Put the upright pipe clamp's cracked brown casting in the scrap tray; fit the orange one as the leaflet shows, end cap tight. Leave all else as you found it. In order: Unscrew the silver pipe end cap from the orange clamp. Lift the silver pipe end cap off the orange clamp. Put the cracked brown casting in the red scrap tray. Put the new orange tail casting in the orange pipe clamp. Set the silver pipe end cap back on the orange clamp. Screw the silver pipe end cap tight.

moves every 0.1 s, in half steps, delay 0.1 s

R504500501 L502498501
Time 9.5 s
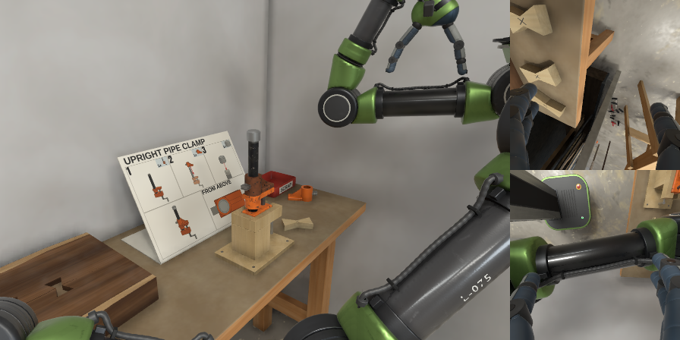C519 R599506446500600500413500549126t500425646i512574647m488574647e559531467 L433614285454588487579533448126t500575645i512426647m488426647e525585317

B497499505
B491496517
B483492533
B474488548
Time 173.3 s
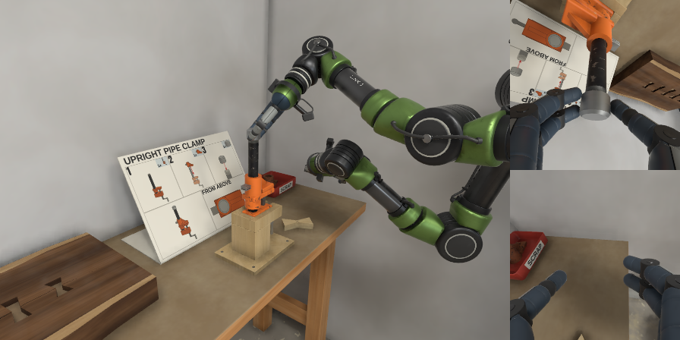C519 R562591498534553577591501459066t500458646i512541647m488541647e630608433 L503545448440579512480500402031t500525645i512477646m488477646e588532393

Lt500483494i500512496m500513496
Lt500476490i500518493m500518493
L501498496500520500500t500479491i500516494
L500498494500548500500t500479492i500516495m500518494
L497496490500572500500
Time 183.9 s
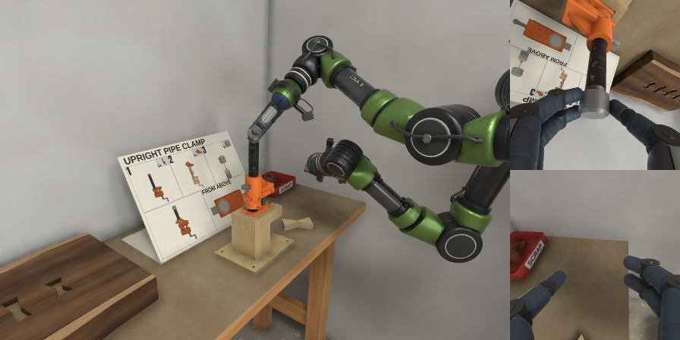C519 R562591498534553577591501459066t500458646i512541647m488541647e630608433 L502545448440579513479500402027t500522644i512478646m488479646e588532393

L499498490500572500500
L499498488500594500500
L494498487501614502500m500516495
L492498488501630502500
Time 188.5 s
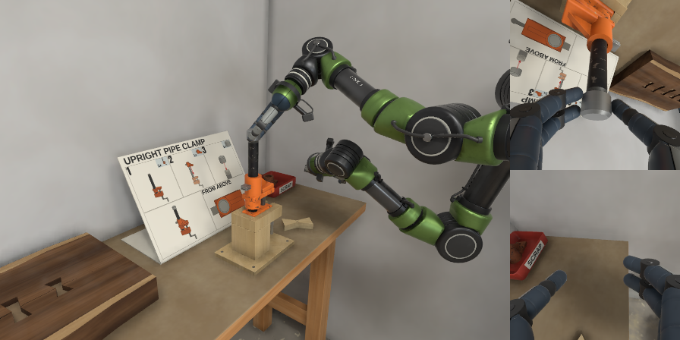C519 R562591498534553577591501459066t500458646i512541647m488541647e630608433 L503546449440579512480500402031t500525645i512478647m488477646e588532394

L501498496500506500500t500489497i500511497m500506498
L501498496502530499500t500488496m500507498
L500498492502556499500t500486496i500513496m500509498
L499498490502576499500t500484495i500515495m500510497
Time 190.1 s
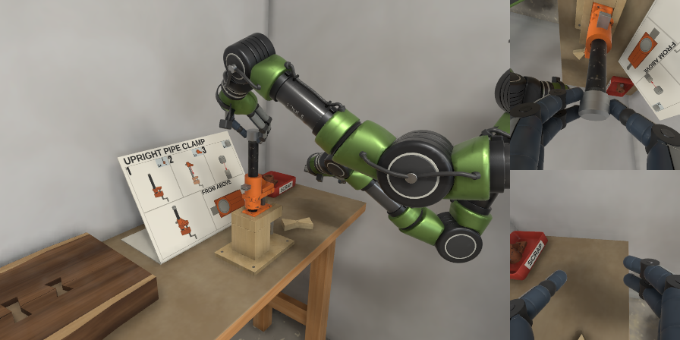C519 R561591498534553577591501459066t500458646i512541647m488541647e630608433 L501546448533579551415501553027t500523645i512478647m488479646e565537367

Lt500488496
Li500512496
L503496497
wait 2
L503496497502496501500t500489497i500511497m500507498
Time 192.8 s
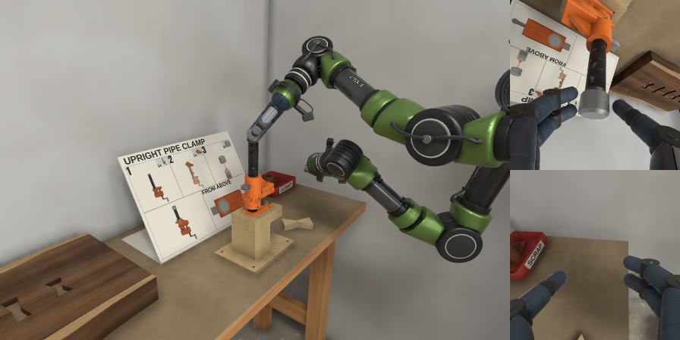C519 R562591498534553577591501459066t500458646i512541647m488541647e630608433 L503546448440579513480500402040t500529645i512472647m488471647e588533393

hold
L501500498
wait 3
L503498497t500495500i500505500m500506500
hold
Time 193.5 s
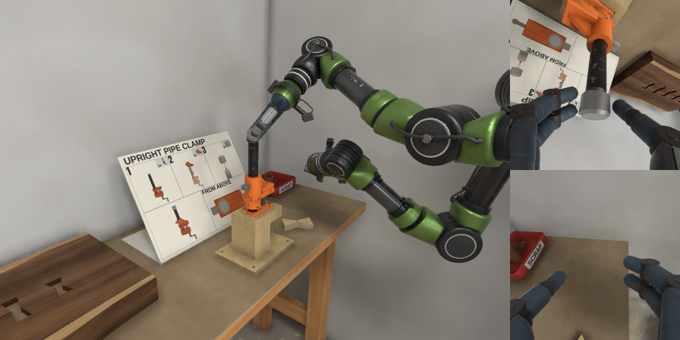C519 R562591498534553577591501459066t500458646i512541647m488541647e630608433 L502546448440579513480500402040t500529645i512472647m488471647e588532393

Lt500495500i500505500m500506500
Lt500499500i500502500m500502500
Lt500493498i500505498m500505498
Lt500488496i500509497m500509497
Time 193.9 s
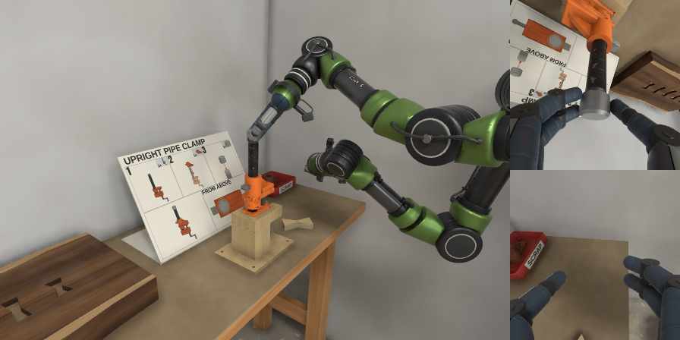C519 R562591498534553577591501459066t500458646i512541647m488541647e630608433 L502546448440579513480500402030t500525645i512477647m488478647e588532393

L503498497500508500500t500492497i500506498m500506498
L501498496500534500500t500491497i500506498m500507498
L500498492500560500500t500490497i500508498m500508498
L499498490501582502500t500487496i500510497m500510497
L496498487501602502500t500485495i500512497m500512496
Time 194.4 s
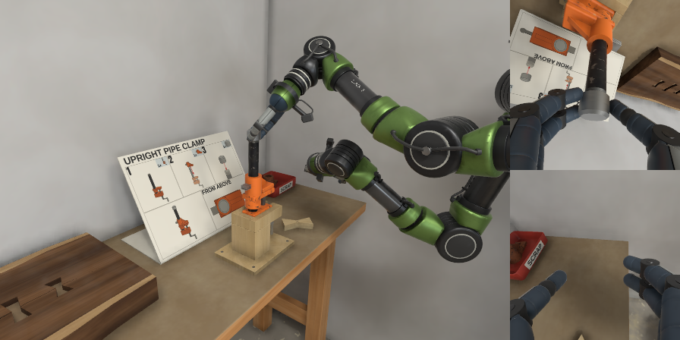C519 R562591498534553577591501459066t500458646i512541647m488541647e630608433 L503546449443579522465501406028t500523644i512478646m488478646e587540391

L495498489501620502500t500484494i500512496m500513496
L492498488501632502500t500483494i500514496m500514495
L491498490501640502500m500514496
L492498492502642501500t500484495i500513496
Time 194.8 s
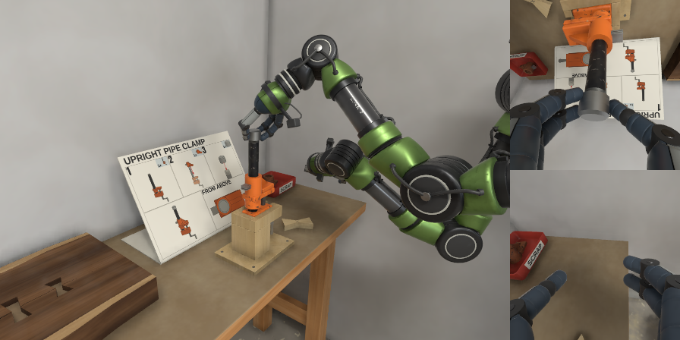C519 R562591498534553577591501459066t500458646i512541647m488541647e630608433 L502546448468580551416501445027t500522644i512478646m488479646e583555380

L491498496502638501500
L493496498504622501500
L494496500504606501500t500485495m500512496
L494498500504592501500
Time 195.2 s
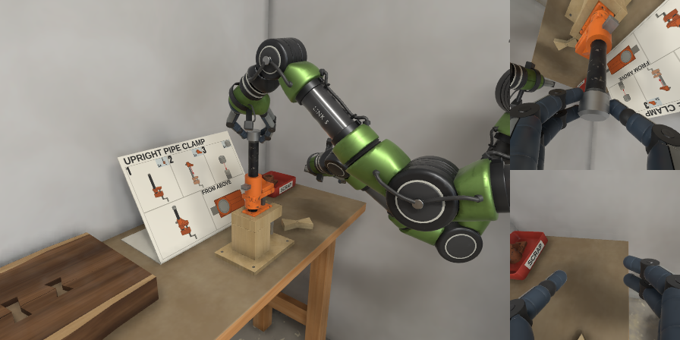C519 R561591498534553578591501459066t500458646i512541647m488541647e630608433 L501546448513580559402501521027t500523644i512479646m488479646e570549370

L498496499504568501500i500512496
Lt500486495
L503496497502516499500
hold
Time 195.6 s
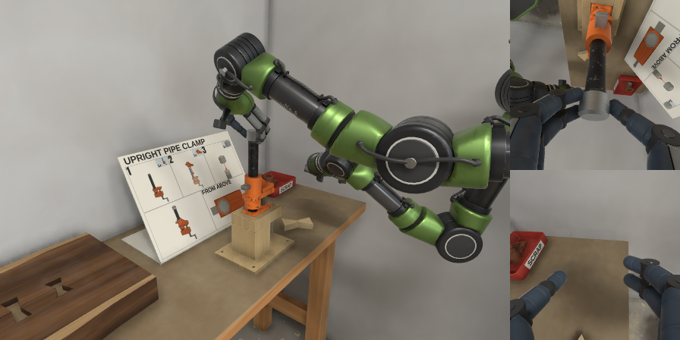C519 R561591498534553577591501459066t500458646i512541647m488541647e630608433 L501546448537579549420500560027t500523644i512479646m488479646e564533367

L503496497
hold
hold
L503496497501494502500t500490497i500508498m500508498
L503496497501488502500t500498500i500502500m500502500
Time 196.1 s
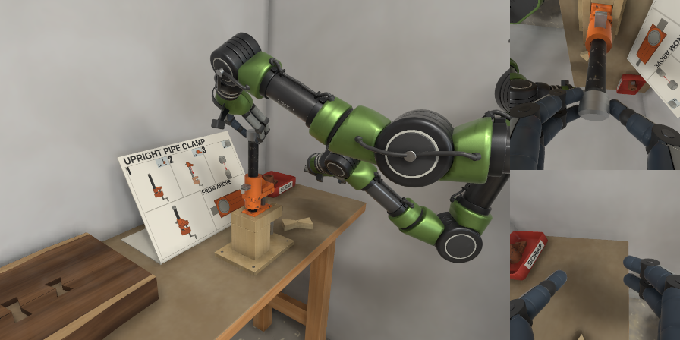C519 R561591498534553577591501459066t500458646i512541647m488541647e630608433 L501546448538579548421501561027t500523644i512479646m488479646e563531367

L505496496501468502500t500501500i500499500m500499500
L507498496500444500500t500502500i500498500m500498500
L511498495500416500500t500503500i500497500m500497500
L513500494500396500500t500503500i500497500m500497500
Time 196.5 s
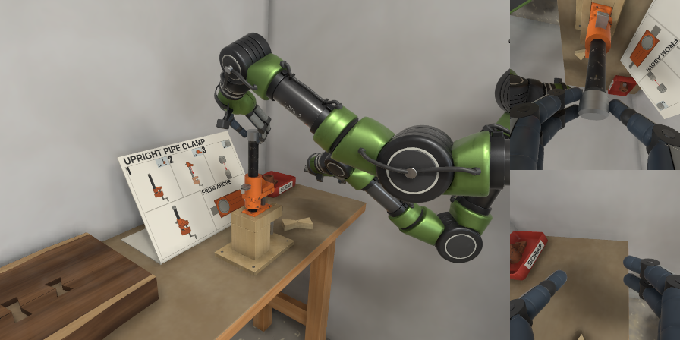C519 R562591498534553577591501459066t500458646i512541647m488541647e630608433 L501546448530579553413500549031t500525645i512477646m488476647e566539368

L513498496501384502500t500503500i500497500
L514498498501378502500m500497500
L512498499501376502500i500498500
L513498501500376500500t500501500
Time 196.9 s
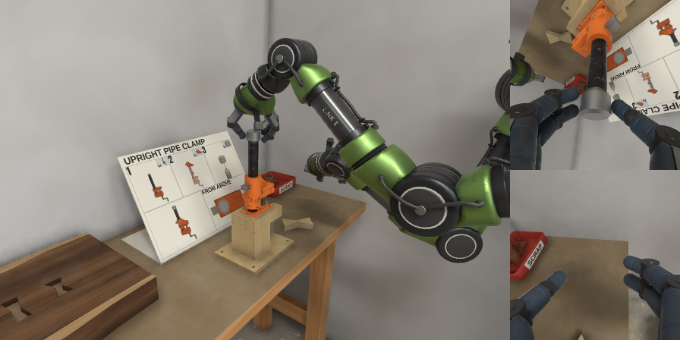C519 R562591498534553577591501459066t500458646i512541647m488541647e630608433 L502546448494579561401500489037t500528645i512474646m488474647e576555373

L511498501500376500500i500499500
L509496504498378501500i500499500
L509496504499386502500
L507496504497398503500t500501500
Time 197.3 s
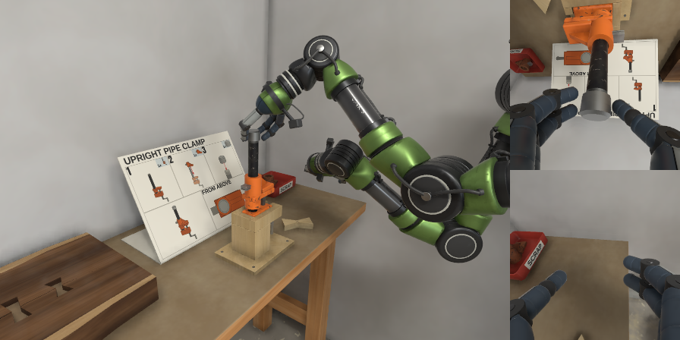C519 R562591498534553577591501459066t500458646i512541647m488541647e630608433 L502546448456579543431502428039t500529645i512472646m488472647e585552384

L507498502496414501500
L506496498498444501500
hold
L505498495500490500500
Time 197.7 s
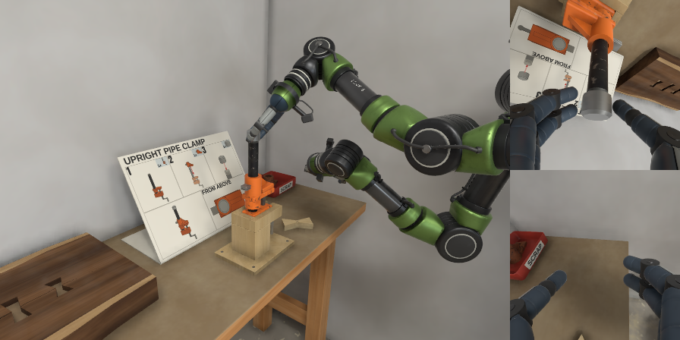C519 R562591498534553577591501459066t500458646i512541647m488541647e630608433 L502546449440579515476500403040t500530645i512472646m488472647e588535393

hold
hold
Lt500499500i500501500m500502499
Lt500496500i500504500m500506499
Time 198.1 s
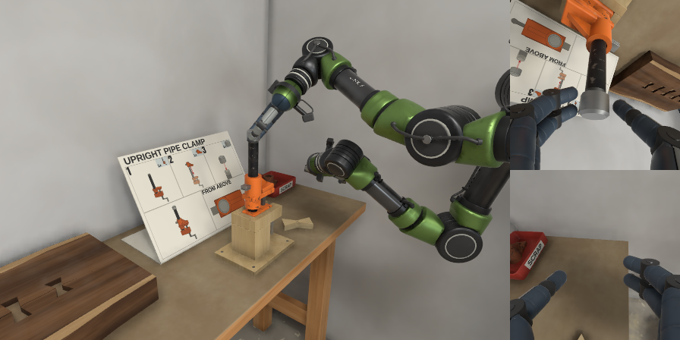C519 R562591498534553578591501459066t500458646i512541647m488541647e630608433 L503546448440579512480500402040t500530645i512472646m488472647e588533393

Lm500505500
Lt500496500i500504500m500504500
Lt500496500i500504500m500503500
Lt500498500i500501500m500501500
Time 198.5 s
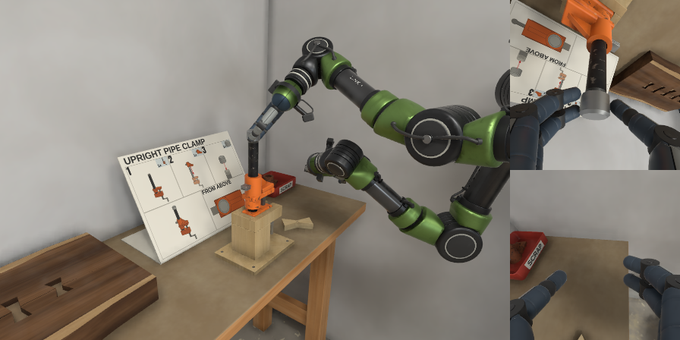C519 R562591498534553577591501459066t500458646i512541647m488541647e630608433 L503546448440579512480500402032t500526645i512476646m488477646e588533393

Lt500490497i500507498m500508498
Lt500481493i500514496m500516495
L501498498500502500500t500477490i500517494m500519493
L501498498500520500500t500480492i500515495m500518494
L500498494500548500500i500515495
L499498490500572500500t500482493
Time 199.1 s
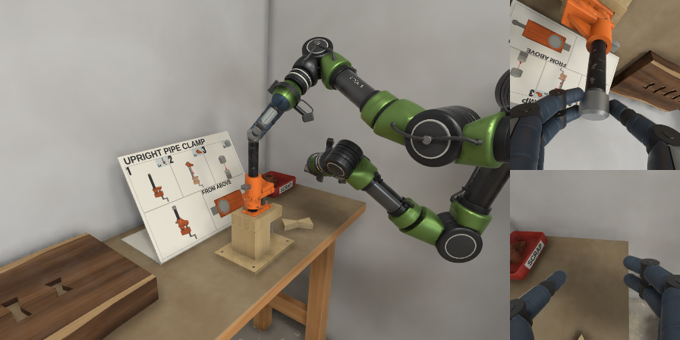C519 R562591498534553577591501459066t500458646i512541647m488541647e630608433 L503546448440579514478500403027t500522644i512479646m488479646e588534393

L497498488500594500500i500514495m500517494
L494498487501612502500t500482494i500514496
L493498490501628502500
L491498490501636502500t500483494
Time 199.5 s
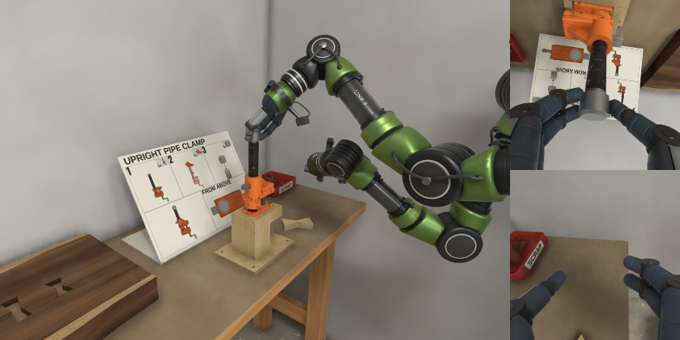C519 R562591498534553577591501459066t500458646i512541647m488541647e630608433 L502546448455580540435501424027t500522644i512479646m488479646e585551385

L490498493501640502500
L489498497502642501500i500513496m500516495
L489498499504632501500
L491496498504612501500
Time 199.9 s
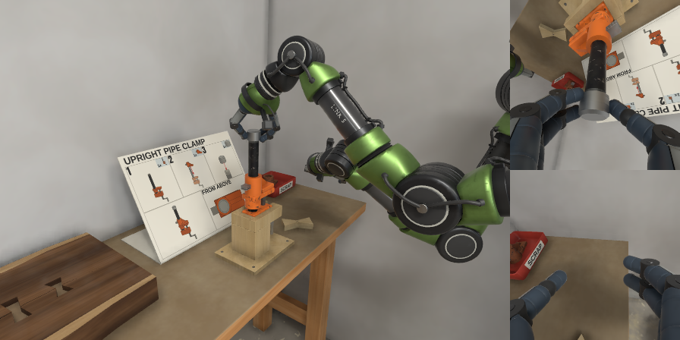C519 R562591498534553578591501459066t500458646i512541647m488541647e630608433 L502546448496580560400501493027t500523644i512479646m488479646e575553373

L492498500504594501500t500484495
L494498502504580499500
L498496501502556499500
hold
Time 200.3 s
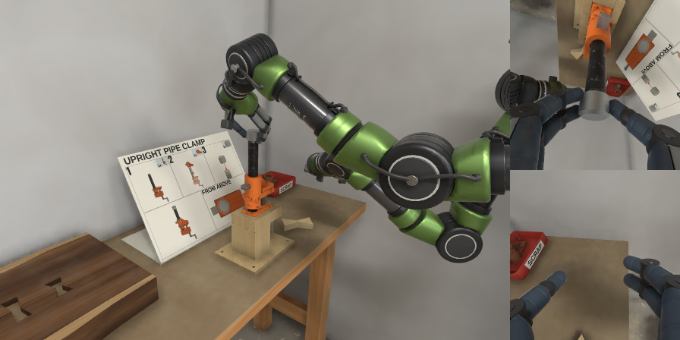C519 R561591498534553578591501459066t500458646i512541647m488541647e630608433 L501546448531579552414501551027t500523644i512479646m488479646e565537368

L503498497502510501500t500484495i500512496m500515495
Lt500485495
L503498497
hold
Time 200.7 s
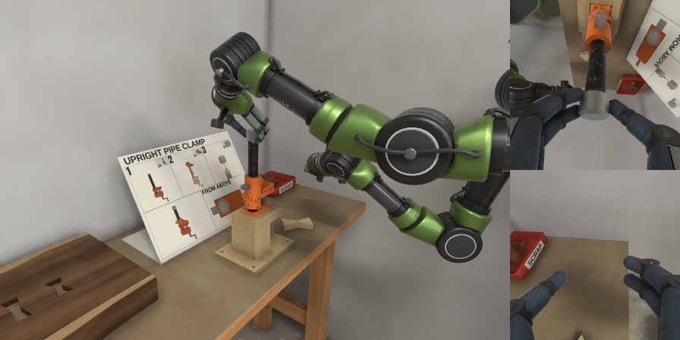C519 R562591498534553577591501459066t500458646i512541647m488541647e630608433 L501546448538579548421500562027t500523644i512479646m488479646e563530367

L503498497500498500500t500492498i500506498m500507498
L503496497500494500500t500499500i500501500m500501500
L505498496500478500500t500501500i500499500m500499500
L507498496500456500500t500503500i500497500m500498500
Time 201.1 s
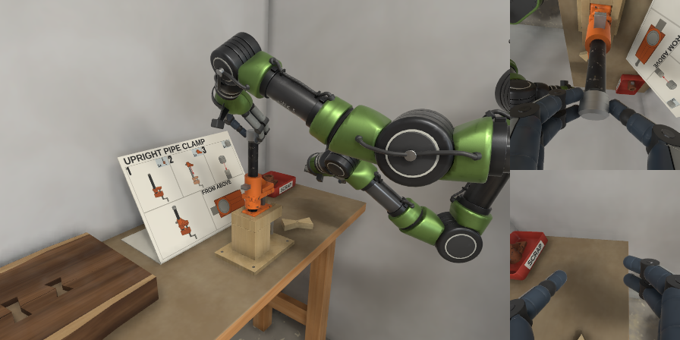C519 R562591498534553577591501459066t500458646i512541647m488541647e630608433 L501546448537579549420500561028t500523645i512478646m488478647e563531367

L509498495500426500500t500504500i500496500m500497500
L513498496500396500500m500497500
L516498498500372500500t500501500
L516498500501358502500t500501500i500498500m500497500
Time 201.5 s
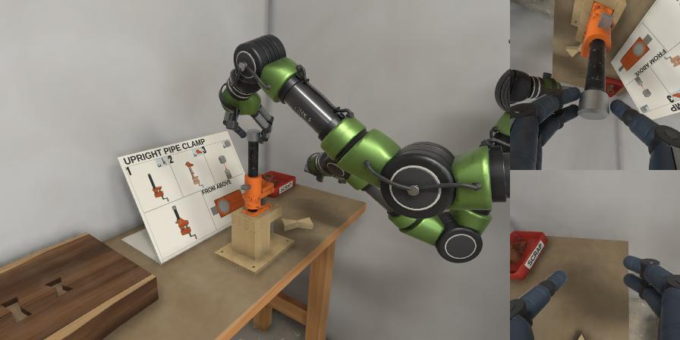C519 R561591498534553577591501459066t500458646i512541647m488541647e630608433 L501546448519579558404501529036t500527645i512474646m488474647e569547369

L516496500501350502500t500501500i500498500
L515496502501348502500
L511496503499354502500t500501501
L509494504497370505500t500501501
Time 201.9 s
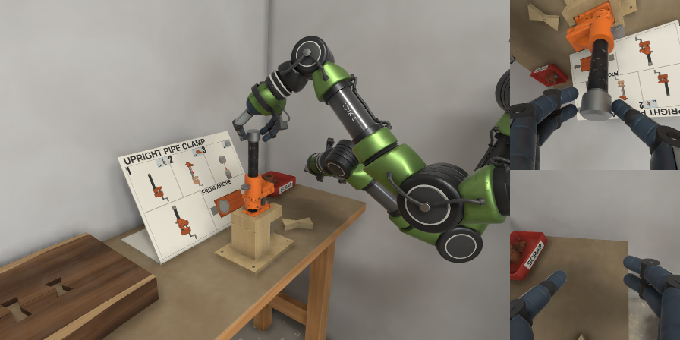C519 R562591498534553577591501459066t500458646i512541647m488541647e630608433 L502546448471579554413502450039t500528645i512472646m488472647e582555379

L507494504497388503500
L507494502497408503500
L506494498499440502500
L505496496499468502500
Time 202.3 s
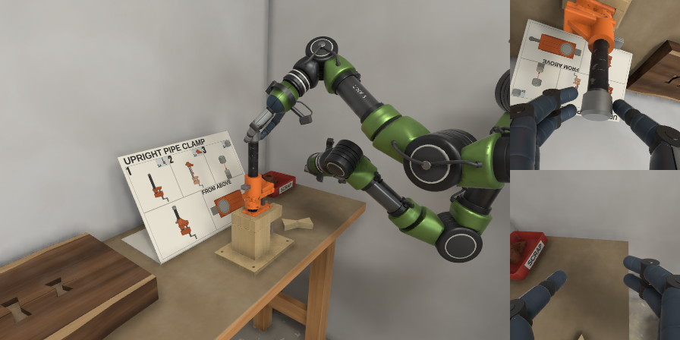C519 R562591498534553577591501459066t500458646i512541647m488541647e630608433 L502546449443579523464501407040t500529646i512472646m488472647e587541391

hold
hold
hold
Lt500498500i500501501m500502500
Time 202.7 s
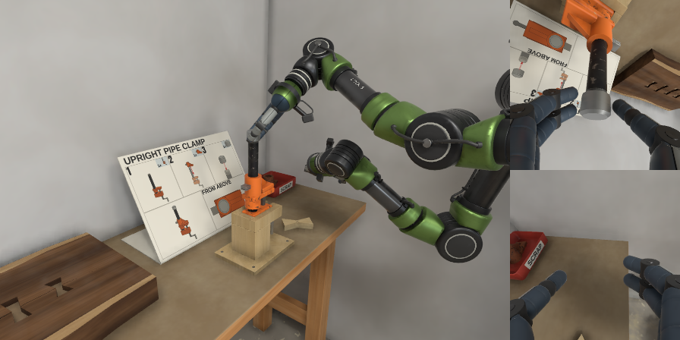C519 R562591498534553578591501459066t500458646i512541647m488541647e630608433 L502546448440579514478500403040t500529646i512472646m488472647e588534393

Lt500494500i500509501m500506500
Li500510500
Lt500494500i500506500m500506500
Lt500501500m500506500
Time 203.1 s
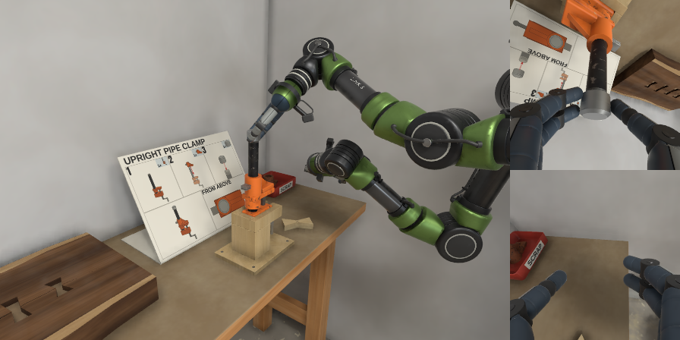C519 R562591498534553577591501459066t500458646i512541647m488541647e630608433 L503546448440579514477500403031t500526646i512478647m488476647e588534393

Lt500496499i500504499m500502499
Lt500486495i500512496m500508497
Lt500476490i500519493m500515494
L503498495500502500500t500472488i500522491m500519493
L501496496500522500500
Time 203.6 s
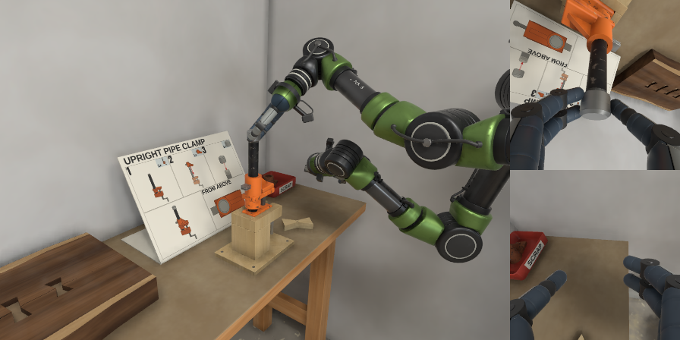C519 R561591498534553577591501459066t500458646i512541647m488541647e630608433 L502546449440579514477500403027t500524645i512479647m488479646e588534393

L500496494499550498500t500475489i500523491
L499496490500576500500
L498498486500600500500
L494498487501618502500
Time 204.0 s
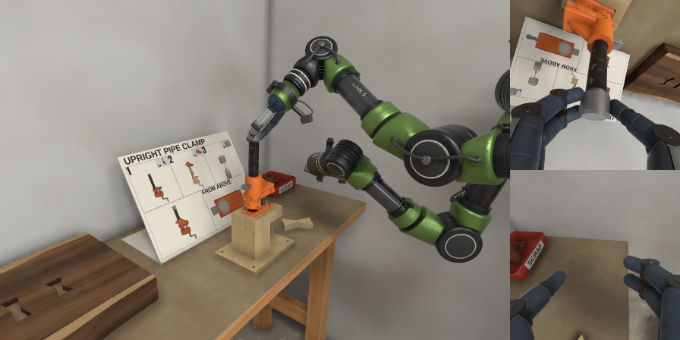C519 R562591498534553577591501459066t500458646i512541647m488541647e630608433 L502546449446579527456501410026t500523645i512479647m488480646e587543390

L494498487501632502500
L493496490501638502500
L493496491503608503500
L496496495503566503500
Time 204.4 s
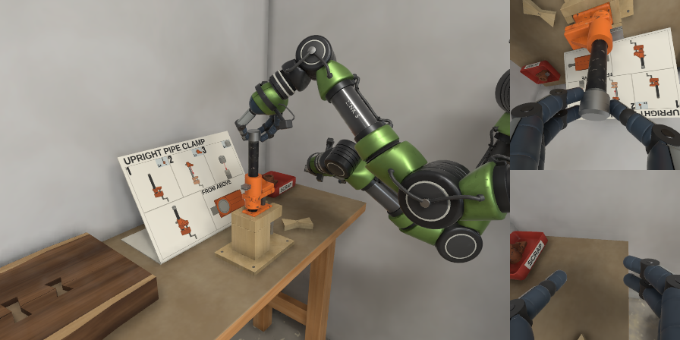C519 R562591498534553577591501459066t500458646i512541647m488541647e630608433 L502546448477580556408501460026t500523644i512479647m488480646e580555378

hold
L503494497
hold
hold
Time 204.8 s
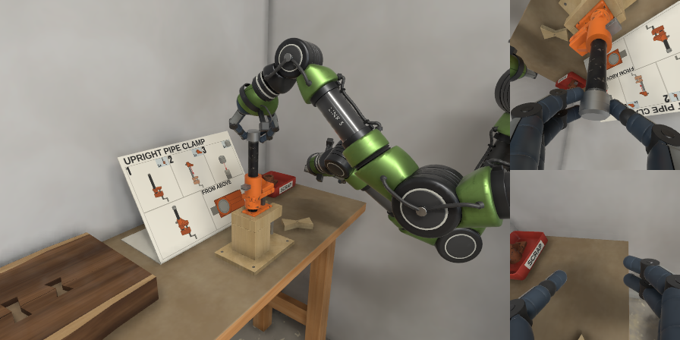C519 R562591498534553577591501459066t500458646i512541647m488541647e630608433 L502546448493579561401500488026t500523644i512479647m488480646e576555373

hold
hold
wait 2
L501492496500514500500
L501492496500528500500
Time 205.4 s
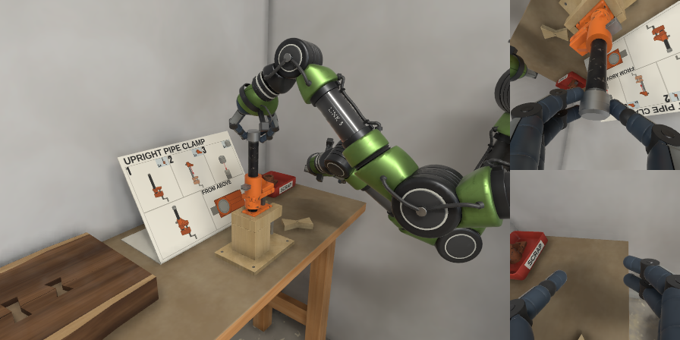C519 R561591498534553577591501459066t500458646i512541647m488541647e630608433 L502546448493579561401501488026t500523644i512479647m488480646e576555373

L498492494500540500500
L498492494502544501500
L498492494502546501500
L499492496502546501500
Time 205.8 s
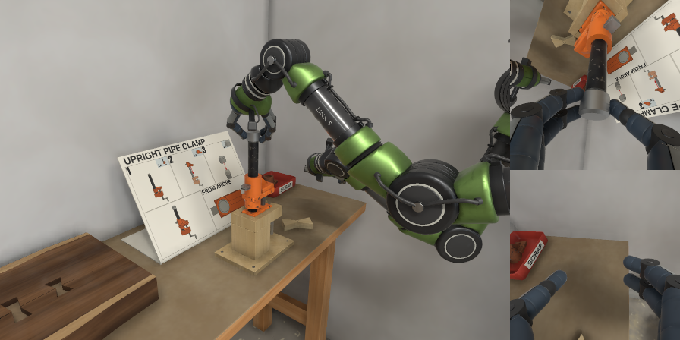C519 R561591498534553577591501459066t500458646i512541647m488541647e630608433 L501546448507579561400501510026t500523644i512479647m488480646e573552371

L499492496502546501500
L499492496502546501500
L499492496502546501500
L499492496502546501500
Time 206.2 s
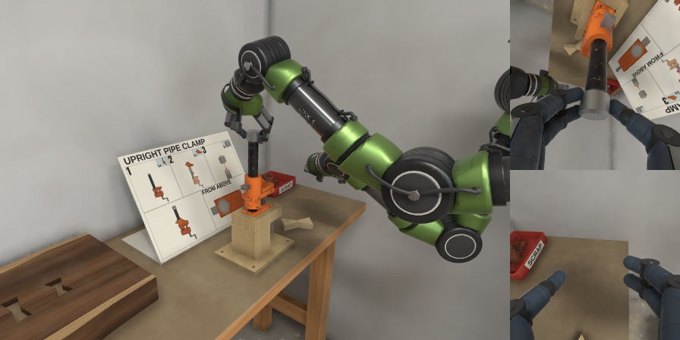C519 R561591498534553577591501459066t500458646i512541647m488541647e630608433 L501546448522579557406501535026t500522644i512479647m488480646e568546368

L499492498502546501500t500476491i500524490
L499494498502544501500
L501494498501532502500
L503494497501520502500m500520492
